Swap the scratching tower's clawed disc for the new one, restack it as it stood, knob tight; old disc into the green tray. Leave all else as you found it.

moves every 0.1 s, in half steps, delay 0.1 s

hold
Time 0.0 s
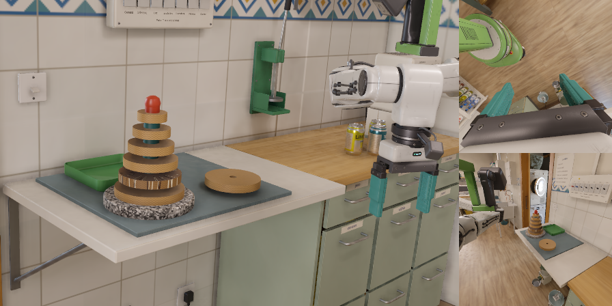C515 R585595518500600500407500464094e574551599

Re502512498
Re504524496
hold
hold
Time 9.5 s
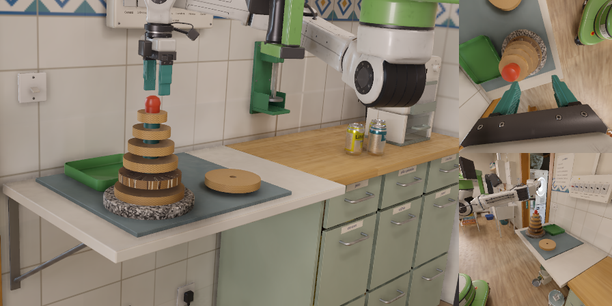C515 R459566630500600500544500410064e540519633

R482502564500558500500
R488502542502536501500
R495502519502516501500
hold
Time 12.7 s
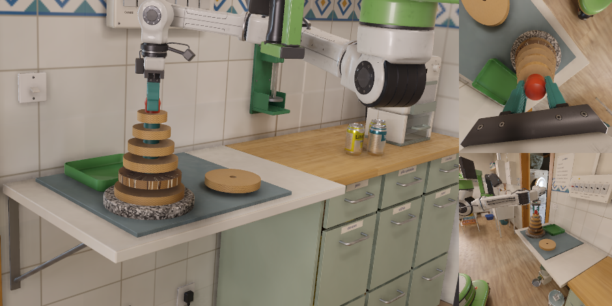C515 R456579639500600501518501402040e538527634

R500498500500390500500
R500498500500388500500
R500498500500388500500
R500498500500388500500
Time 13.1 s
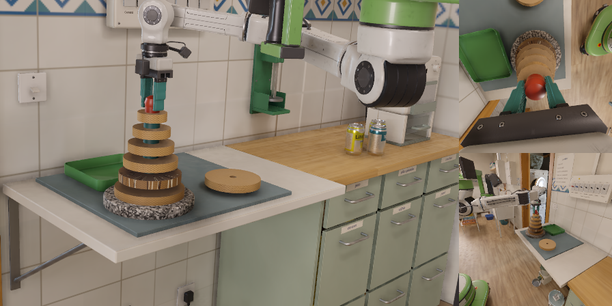C515 R456579639500600500576500435040e538527634

R500498500500388500500
R500498500500388500500
R500498500502388501500
R500498500502388501500
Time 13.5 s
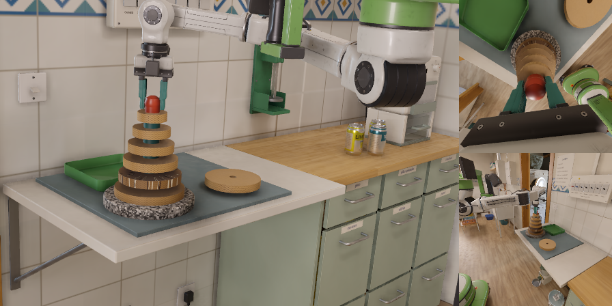C515 R456579639500600500599500511040e539528634

R500498500502388499500
R500498500501388498500
R500498500501388498500
R498498499502388501500
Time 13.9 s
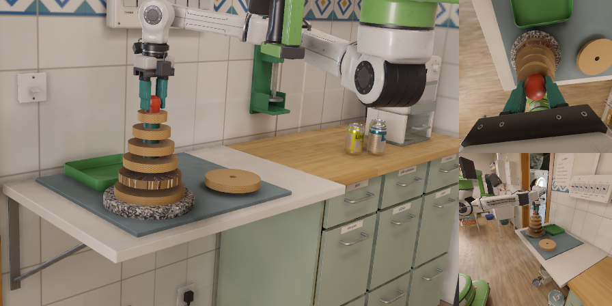C515 R456579639500600500552500586040e538528634

R498498499502388501500
R498498499502388501500
R498498499502388501500
R498498499502388501500
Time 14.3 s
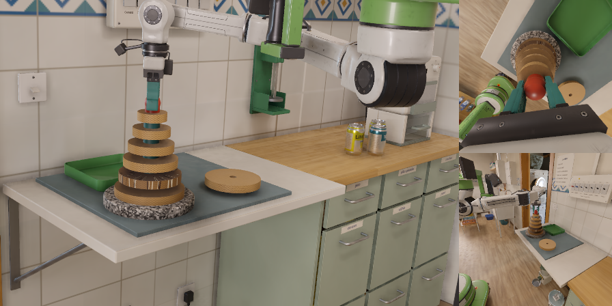C515 R456579639500600499474500596040e538528634

R498498499502388501500
R498498499502388501500
R499498498502388501500
R499498498502388501500
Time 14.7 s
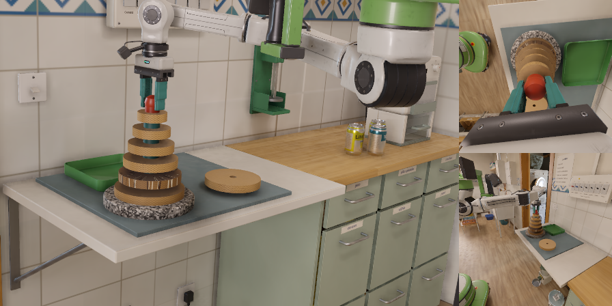C515 R456579639500600500412500547040e538528634

R499498498501388502500
R499498498499388502500
R499498498499388502500
R499498498499388502510
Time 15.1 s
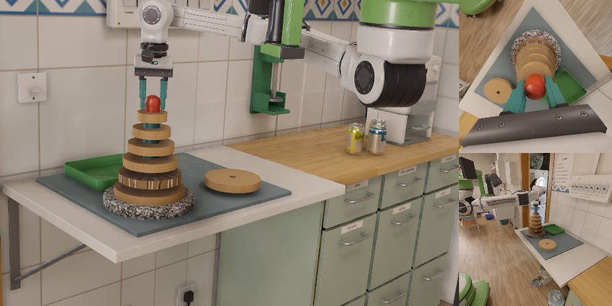C515 R456579639500600500405500468040e538528634

R501498498500388500509
R501498498500396500500
R501498498500434500500
hold
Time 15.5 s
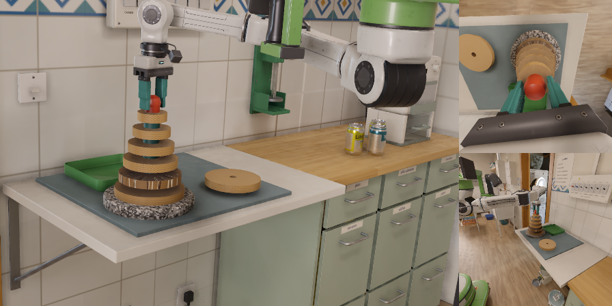C515 R456579639500600501447501415049e538528633

R500500500500496500500
hold
hold
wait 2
R500500500500546500500e502510501
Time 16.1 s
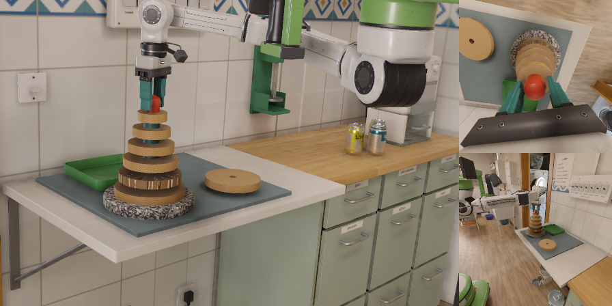C515 R456579639500600501457501410049e538528634

R500500500499590502500
R500500500499610502500
R502498501500610500500
R500498500500612500500
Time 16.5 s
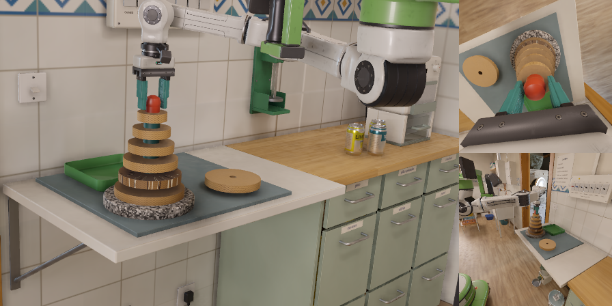C515 R456579639500600501408500460049e538529634

R501498498500612500500
R501498498499612502500
R500500500499610502500
R500500500500612500500
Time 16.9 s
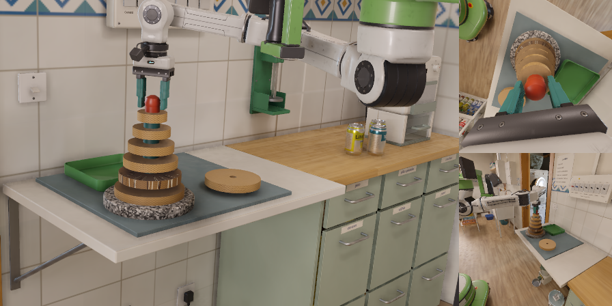C515 R456579639500600501408499539049e538529634

R500500500500612500500
R500498500499612502500
R502498501499610502500
R502498499500610500500
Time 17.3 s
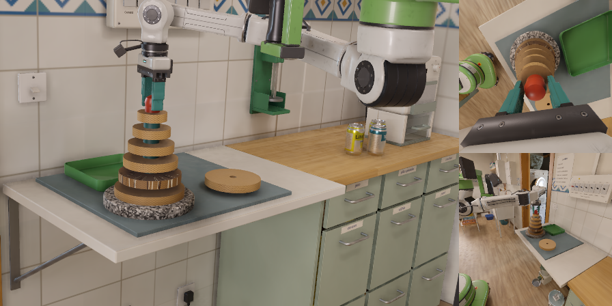C515 R456579639499600501465499594049e538528634

R501500498500612500500
R500500500500612500500
R500498500499612502500
R500498500499612502500
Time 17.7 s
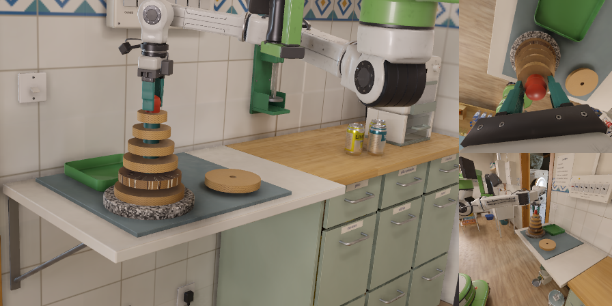C515 R456579639500600501535499594049e538527634

R500500500500610500500e498508499
R500500500500610500500
R501500498500612500500
R502498501500612500500
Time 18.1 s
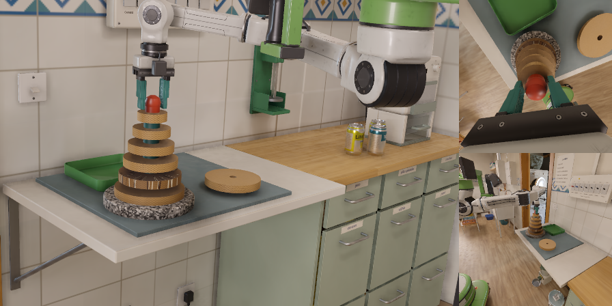C515 R456579639500600501595500530049e538528634

R500498500499612502500
R500498500499612502500
R501500498498610499500
R500500500498610499500
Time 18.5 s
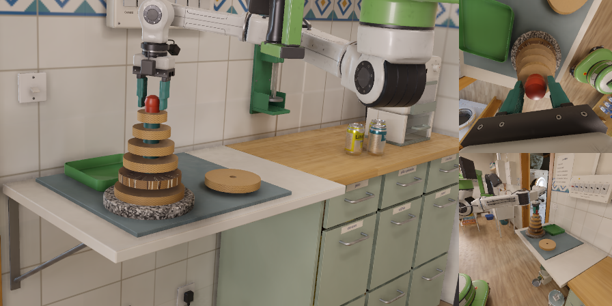C515 R456579639500600500587500451049e538527634

R500498500500612500482
R500498500500612500500
R501500498500604500500
R501500498500566500500
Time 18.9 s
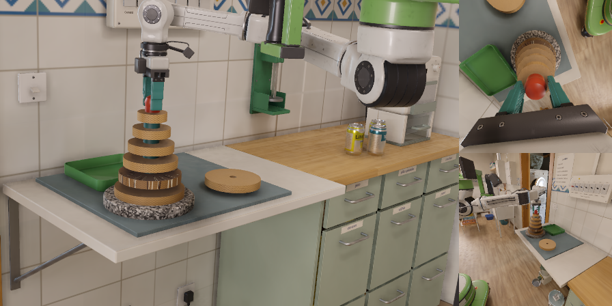C515 R456579639500600500526500404041e538526633

R500500500500518500500
R500498500500460500500
R500498500500414500500
R500498500500392500500
